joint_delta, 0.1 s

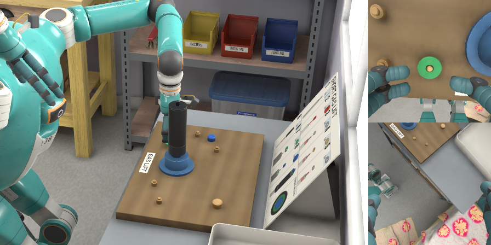R joints 107 131 -22 114 -37 105 -101, 272 -343 440, 37 24 -90, 75 -65 13, 126, tips 0 -75 146, 12 74 147, -12 74 147. L joints 112 61 -82 114 -88 81 -12, 459 113 62, 0 -1 -100, 1 -100 1, 46, tips 0 32 129, 12 -31 130, -12 -30 130. Torso joints 372. Base. Camera 760 -1385 1040, -14 84 -52, 98 18 2

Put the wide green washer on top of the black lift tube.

L490494496492488493497498t500498500i500501500m500500500
